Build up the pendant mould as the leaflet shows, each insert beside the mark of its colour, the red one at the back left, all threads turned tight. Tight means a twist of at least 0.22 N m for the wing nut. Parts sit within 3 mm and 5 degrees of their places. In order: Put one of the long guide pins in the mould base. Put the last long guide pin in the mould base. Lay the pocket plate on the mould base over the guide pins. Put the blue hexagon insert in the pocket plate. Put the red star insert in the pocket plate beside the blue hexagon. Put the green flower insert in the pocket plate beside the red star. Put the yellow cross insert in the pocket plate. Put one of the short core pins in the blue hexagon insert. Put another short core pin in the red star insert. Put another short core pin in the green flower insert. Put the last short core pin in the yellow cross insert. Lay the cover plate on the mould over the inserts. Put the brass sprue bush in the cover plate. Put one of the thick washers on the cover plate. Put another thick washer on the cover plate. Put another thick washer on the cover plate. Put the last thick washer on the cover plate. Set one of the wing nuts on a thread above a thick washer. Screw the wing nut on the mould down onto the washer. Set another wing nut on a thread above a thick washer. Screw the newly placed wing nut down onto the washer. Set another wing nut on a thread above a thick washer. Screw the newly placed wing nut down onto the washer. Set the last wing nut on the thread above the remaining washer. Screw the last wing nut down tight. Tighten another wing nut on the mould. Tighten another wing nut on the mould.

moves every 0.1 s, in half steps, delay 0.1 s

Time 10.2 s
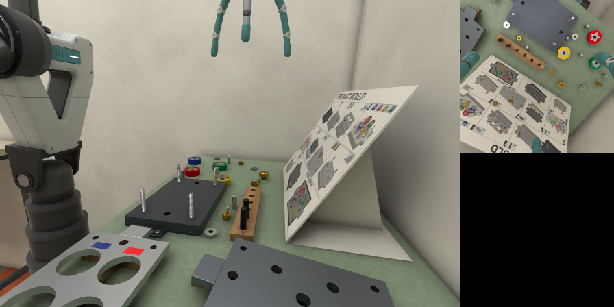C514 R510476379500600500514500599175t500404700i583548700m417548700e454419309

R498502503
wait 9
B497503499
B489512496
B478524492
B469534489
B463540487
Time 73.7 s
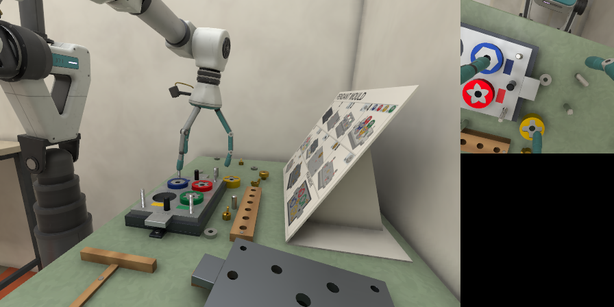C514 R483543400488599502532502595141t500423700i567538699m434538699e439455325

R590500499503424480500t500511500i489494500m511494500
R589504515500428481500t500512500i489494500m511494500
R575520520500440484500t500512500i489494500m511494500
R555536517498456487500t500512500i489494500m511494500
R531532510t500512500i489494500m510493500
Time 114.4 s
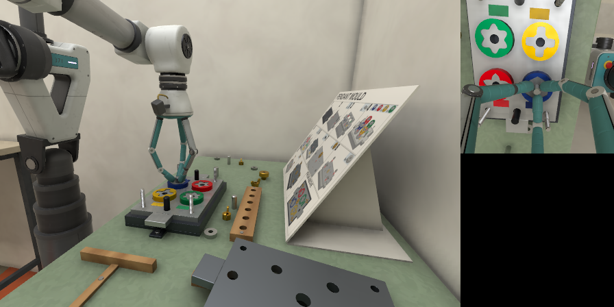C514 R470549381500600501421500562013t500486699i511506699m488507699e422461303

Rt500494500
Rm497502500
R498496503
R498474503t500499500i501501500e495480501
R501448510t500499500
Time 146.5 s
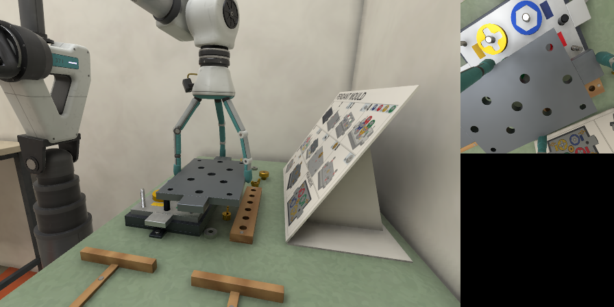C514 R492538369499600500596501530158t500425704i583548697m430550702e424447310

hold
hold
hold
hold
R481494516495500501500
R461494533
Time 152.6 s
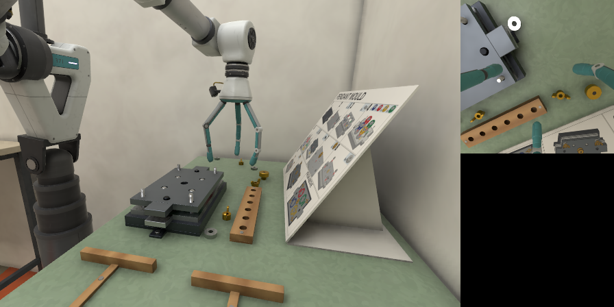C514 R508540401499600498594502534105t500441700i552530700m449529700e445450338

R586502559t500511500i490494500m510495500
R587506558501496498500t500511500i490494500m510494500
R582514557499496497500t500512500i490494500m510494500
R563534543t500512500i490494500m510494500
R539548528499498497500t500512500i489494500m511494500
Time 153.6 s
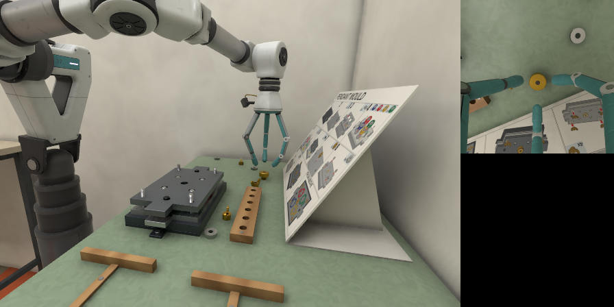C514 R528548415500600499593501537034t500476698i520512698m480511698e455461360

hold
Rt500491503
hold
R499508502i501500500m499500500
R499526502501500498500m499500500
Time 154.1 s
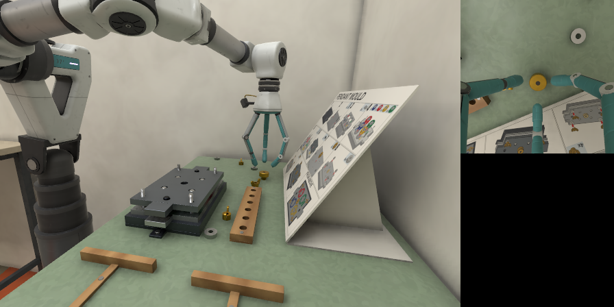C514 R528548415500600499593500537046t500470700i525515700m475515700e455461360

R499542502e506520506
R499550502
R499542502
R498528503
hold
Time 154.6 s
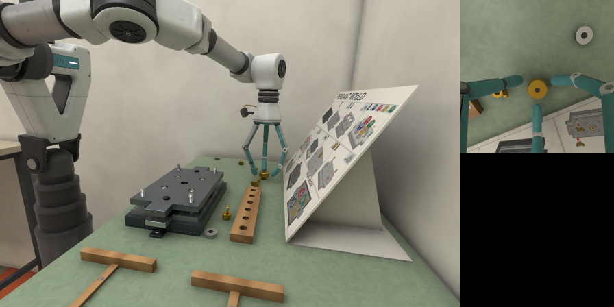C514 R528556415500600500593500537046t500470700i525515700m475515700e455465360

hold
hold
Rt500503500i498499500m502499500
Rt500506500i495497500m504497500
Rt500506500m504497500
Rt500506500i495497500m504497500
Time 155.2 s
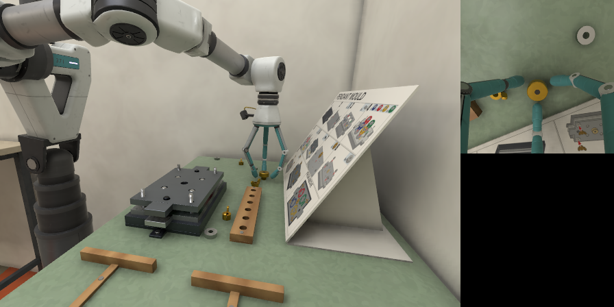C514 R528557415500600500593500537038t500475700i522513700m477513700e455465360

Rt500506500i495497500m505498500
Rt500506500i496497500m505498500
Rt500506500i495497500m505498500
Rt500503499i498499499m501499499
Rt500506497i493496497m506496497
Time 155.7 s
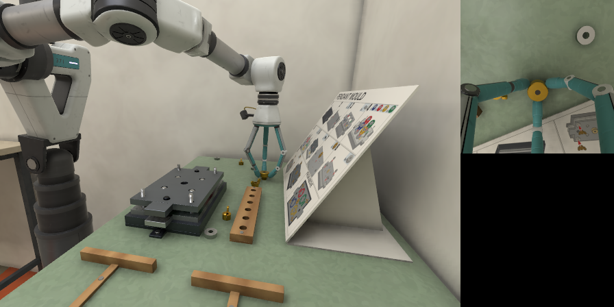C514 R528556415501600500593500537027t500482701i517510700m482511700e455465360

Rt500510496i488492495m512492495
R498498503t500512496i485490494m515491495
R498474503
R496444500
R481408486e487450476
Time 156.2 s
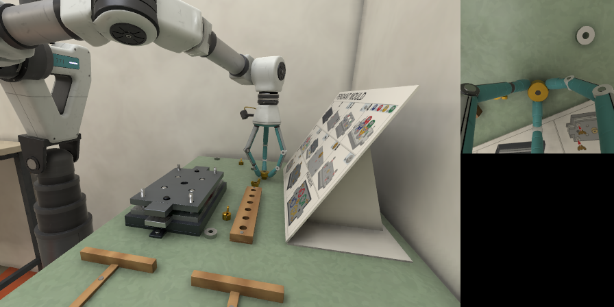C514 R528555415500600500593500537025t500483699i517510699m483510699e455463360

R458388469e474432447
R427400443e460426412
R400432422e445434382
R382466405e431454364
R374486399e424468364
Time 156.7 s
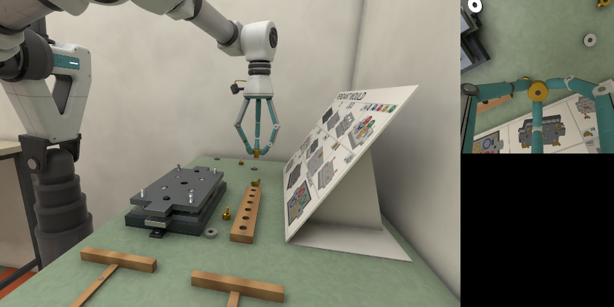C514 R516536404501600500593499537025t500483699i517510699m483510699e445448340

R372498398e418480370
R371500400e411486377
R373500401e405496383
R376502403e400500392
R394506416
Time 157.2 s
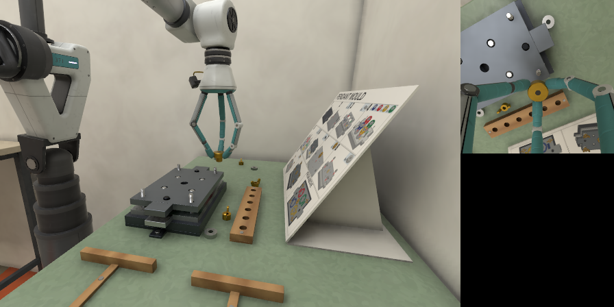C514 R489535382501600500593499537025t500483699i517510699m483510699e425445312

R418508438
R449508464m514493496
hold
hold
hold
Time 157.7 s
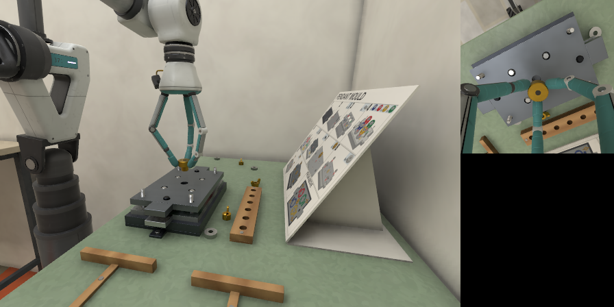C514 R476536371501600500593499537025t500483699i517510699m484510699e416446303

R500500504499500502500
hold
R499500502
R497508501
R496524500
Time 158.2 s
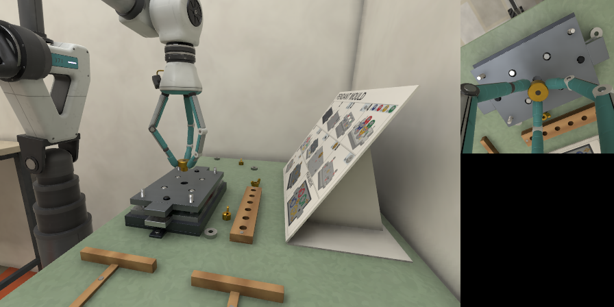C514 R476536371500600500593500537025t500483699i517510699m484510699e416446304

R496538500
R497542501
R499538502
R499534502
R498528503e502512497
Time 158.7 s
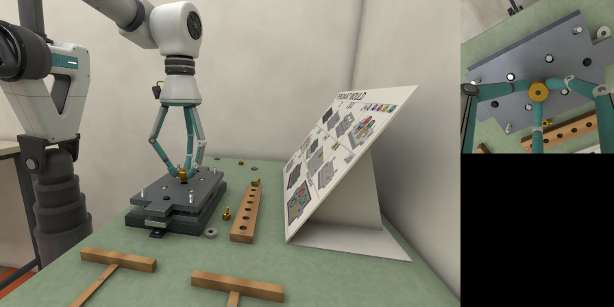C514 R475543371500600500593500537025t500483699i517510699m484510699e417450303

Re499506497
hold
hold
hold
hold
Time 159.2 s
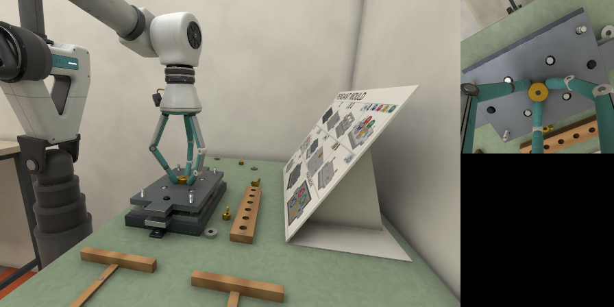C514 R475546371500600500593500537025t500483699i517510699m484510699e418451303

R499502502t500506498i492495497m508496497
Rt500501500i499499500m501499500
Rt500499500i501500500m499500500
Rt500499500i501501500m498501500
Rt500498500i502501500m498501500
Rt500498500i502502500m498502500
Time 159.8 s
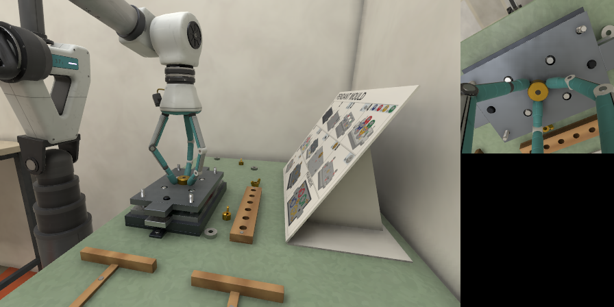C514 R475546371500600500593500537028t500480699i518511699m482511699e418451303

Rt500491500i508504500m492504500
Rt500490500i509505500m490505500
Rt500491500i509505500m491504500
Rt500497500m494503500
R499496502i502501500m498501500
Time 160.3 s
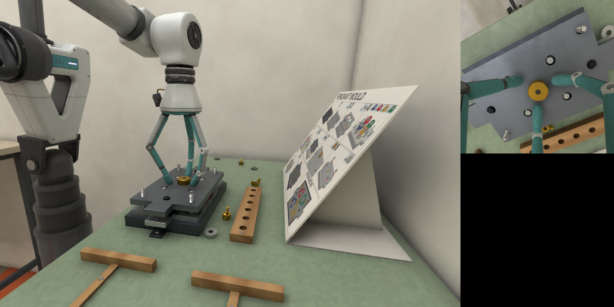C514 R475546371500600500593500537051t500469699i528516699m472516699e418451303

R499484502t500510497i488493497m513493497
R499470502t500526492i467481489m533481489
R498464503t500539485i452473477m548472477
R498468503t500488504i512507505m488507505
hold
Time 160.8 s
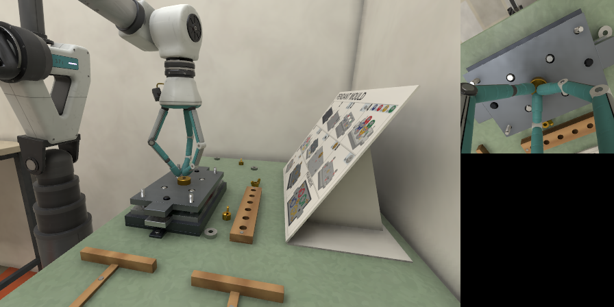C514 R475541371500600500593500537000t500493692i504501691m496501691e417449303

hold
hold
Rm498501500
hold
R500500504t500502500i497499500m503498500
R510494518t500505500i495497500m505497500
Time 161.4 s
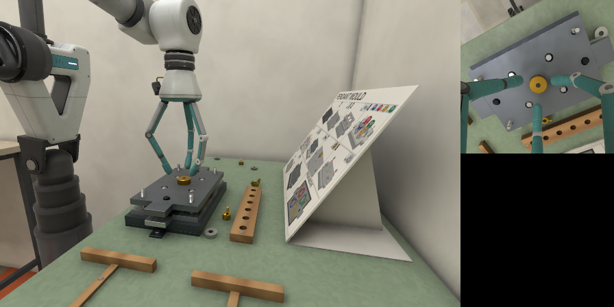C514 R475540371500600500593500537046t500471700i525515700m475515700e417448303

R524486538t500505500e528488527
R548486571t500510497i488493496m512493496e557482556
R567492602t500501500i499500500m500500499e583486583
R580500622i503502501m497502501e596494603
R588502629e594502611
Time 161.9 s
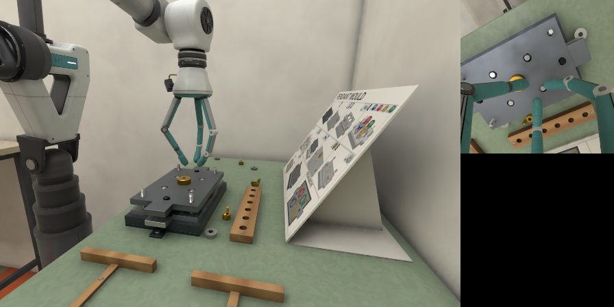C514 R484537383500600499593500537028t500478699i517510699m483510698e430445317

R588502631e588510617
R588500631e580516622
R588500631e572518628
R588500631e566522634
R588502631e557530640
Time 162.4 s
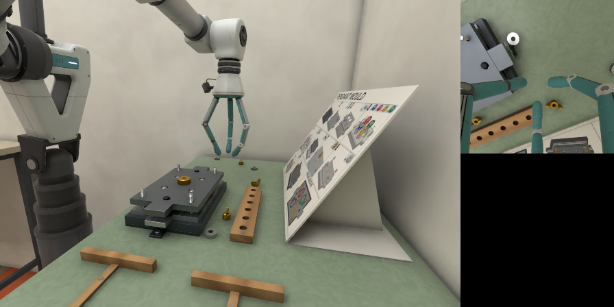C514 R503537410499600499593501537035t500476699i521512700m479512700e447448345

R587502630e548538644
R580524622e539550643
R572552608e530564635
R551572574
R529574541
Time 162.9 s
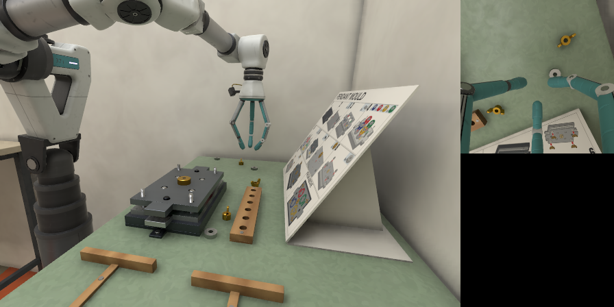C514 R521543436499600499593501537035t500476699i521512700m479512700e456459375

R509552515
R500528504
hold
R497502501501500498500
hold
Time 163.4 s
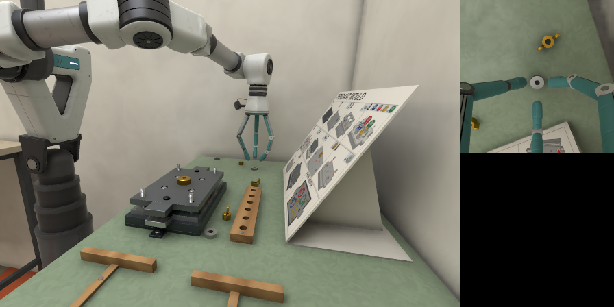C514 R523551439500600499593500537035t500476699i521512700m479512700e456463377

hold
R497520501
R499538502
R497552501
R499550502e502526508
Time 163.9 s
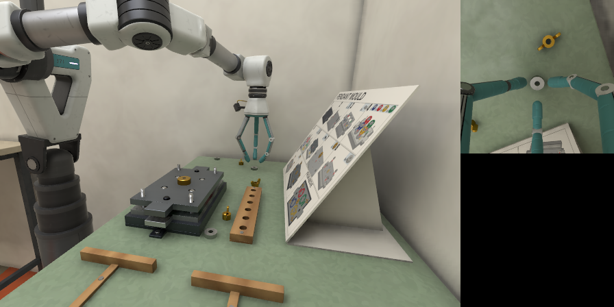C514 R523554439500600500593500537035t500476699i521512700m479512700e457466377

R499534502
R499518502
hold
hold
Rt500503500i498499500m503499500
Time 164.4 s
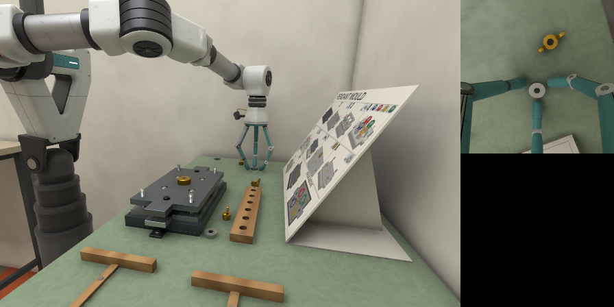C514 R523559439500600500593500537034t500476699i521512699m479512699e457467378

R497506501t500505500i496498500m504498500
Rt500505500
Rt500504500i496498500m504498500
Rt500501500i499499500m501499500
Rt500517494i479488492m521488492
Rt500532486i461477480m539477480
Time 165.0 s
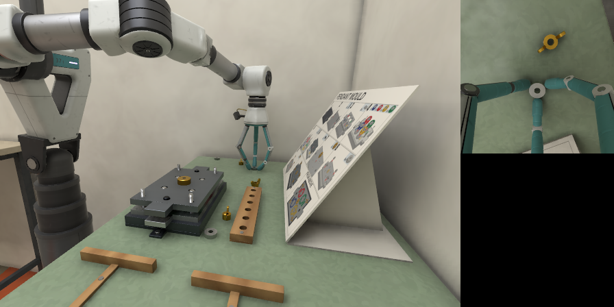C514 R523559439500600500593500537023t500483699i516509699m485509699e457467378

Rt500535484i457475476m542476476
R499498502t500525490i465480483m532482484
R499476502t500523491i467480483m532484484
R498446499
R493404493i467479483m533485484
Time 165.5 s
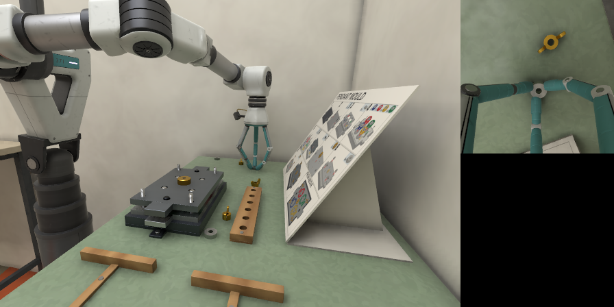C514 R523558439500600500593500537016t500487697i513509698m487506698e457466377

R484380481e486430470
R468384450i466478482m533485484e479418435
R448406417
R430442389
R422472375
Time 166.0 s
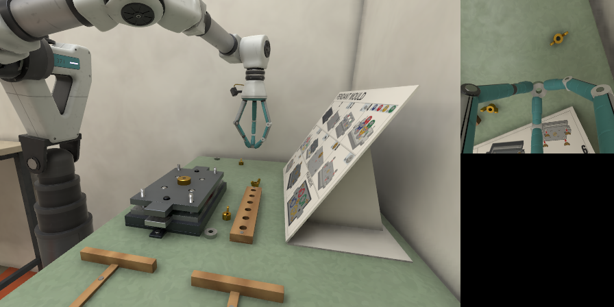C514 R518536430501600500593499537016t500487697i514508698m488507698e452450361

R418492370e448472355
R419498368e439476362
R418500370i465479482m533485483
R421502377
R434506397
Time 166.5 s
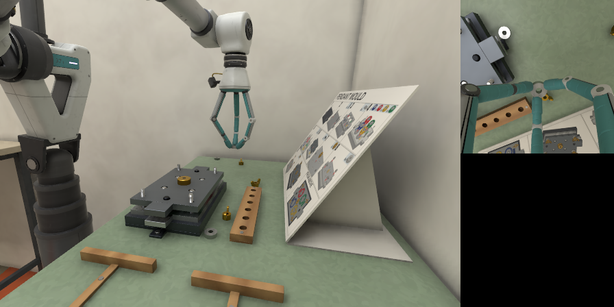C514 R501534401501600500593499537016t500487697i514508698m488507698e439445330

R450508425i464479481m534485483
R469508458e472500462
hold
hold
hold
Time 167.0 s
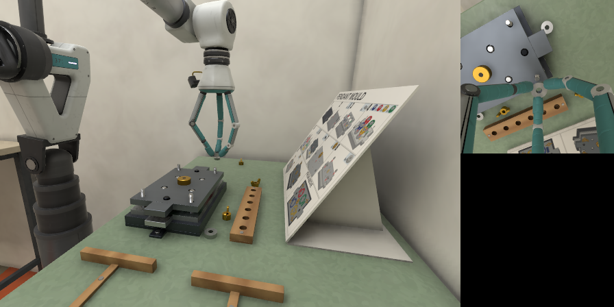C514 R493535388500600500593500537016t500487697i515507698m489508698e433445321

hold
Ri463481481
R496510502
R493528503
R492542502
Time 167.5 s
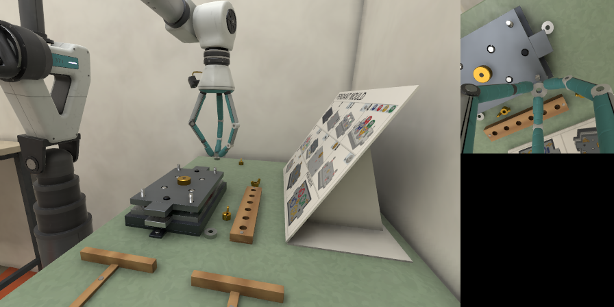C514 R493535388500600500593500537016t500487697i515508698m489508698e433446321

R492546502
R495542501t501523491i462481480
R498538503
R498532503
hold
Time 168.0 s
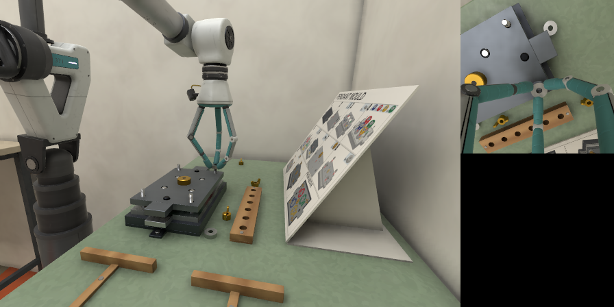C514 R492544388500600500593500537016t500487697i515508698m489508698e434450320

hold
hold
hold
Rt500512496i480490492m518492493
Rt500501500i500500501m500500501
Rt500499500i501500500m499500500
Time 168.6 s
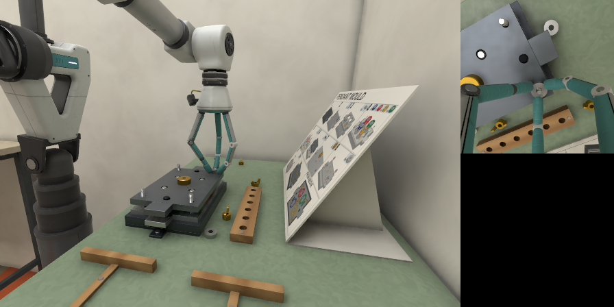C514 R492546388500600500593500537017t500487697i515508699m489508698e435451320

Rt500498500i501500500m499500500
Rt500498500i501500499m499500499
Rt500498499i501501499m498501499
Rt500498500i502502500
Rt500498500m497502500
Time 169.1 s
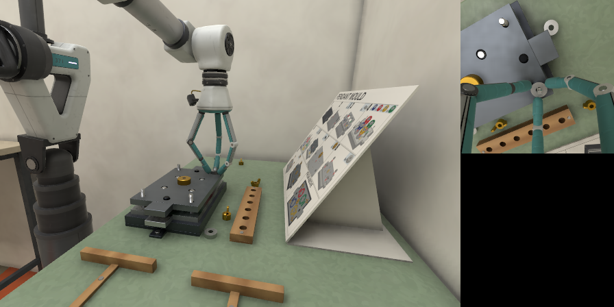C514 R492546388500600500593500537023t500484697i518510698m486509698e435451320

R499490506500498500500t500496501m496502501
R499470513500496500500t500495502m496502502
R497462543500484500500t500496502i501501501e510478525
R495470588498468499500t500497502m498500501e532482555
R495488631498454499500t500499500e552492583
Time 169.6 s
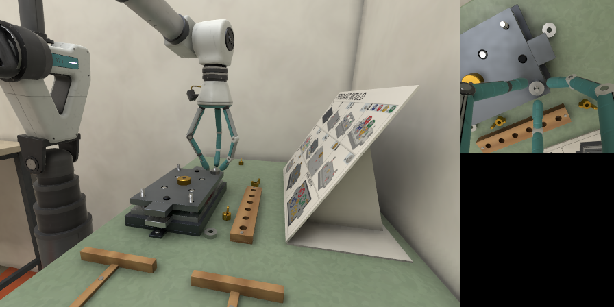C514 R492541392500600500591500542033t500477699i520512699m481512700e436448324

R494500651500446500500t500499500m499500500e560504598
R495502658500442500500e561510608
R493502660500442500500e556512612
R495500658500442500500e549514619
R495500658501442498500e542516619
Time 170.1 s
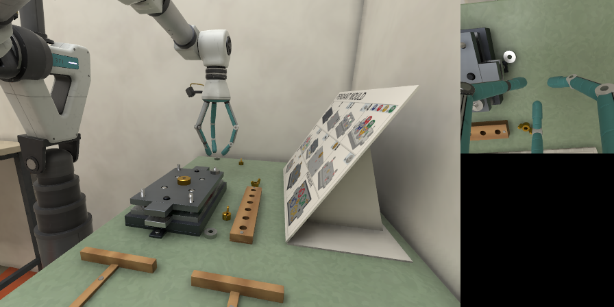C514 R491540423500600499567500574034t500476699i520512700m479512700e449449348

R493500657501442498500e536520625
R493502657501442498500e530526631
R495510654500444500500e522532628
R494526648500446500500e517544630
R493546618500456500500e511548608
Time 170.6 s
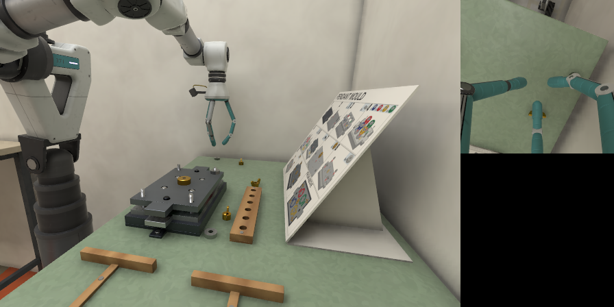C514 R490541457500600499530501595034t500476699i520512700m479512700e455454377

R496562575501472498500e508546568
R497558536e506538529
R497538512503496499500e504522509
Re502508501
hold
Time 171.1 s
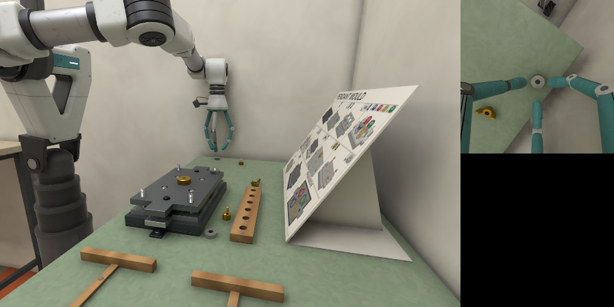C514 R489551470500600500514500599034t500476699i520512700m479512700e456461386

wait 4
R498502499
hold
hold
hold
R497518501
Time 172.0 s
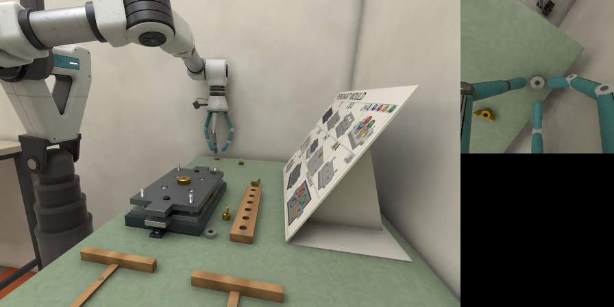C514 R489551469500600500514500599034t500476699i520512700m479512700e456461385

R499536502
R499550502
R499548502
R499534502
hold
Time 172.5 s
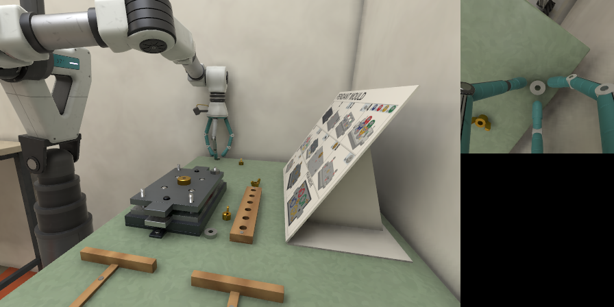C514 R489559469500600500514500599034t500476699i520512700m479512700e456465386

hold
hold
Rt500505500i496498500m504498500
R498506499498500499500
Rt500505500i496498500m504498500
